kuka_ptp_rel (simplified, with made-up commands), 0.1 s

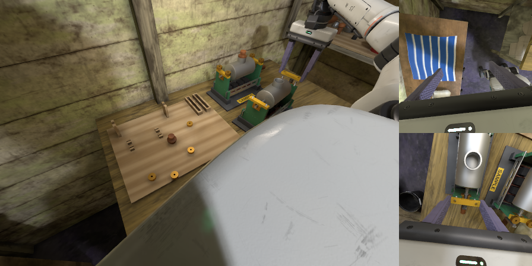R joints 104 94 -91 58 -97 100 -122, 277 -742 177, 0 0 -100, 100 -8 0, 78. L joints -34 128 37 86 121 -90 19, 466 398 295, 0 0 -100, 0 -100 0, 128. Torso joints 382. Base. Head -46 50. Camera 124 -55 526, 45 -46 -77, -72 -70 0

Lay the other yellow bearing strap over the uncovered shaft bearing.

R: PTP_REL {A1 -0.11, A2 0.06, A3 -0.13, A4 0.07, A5 0.14, A6 -0.19, A7 0.03}
R: GRIP(70.4)
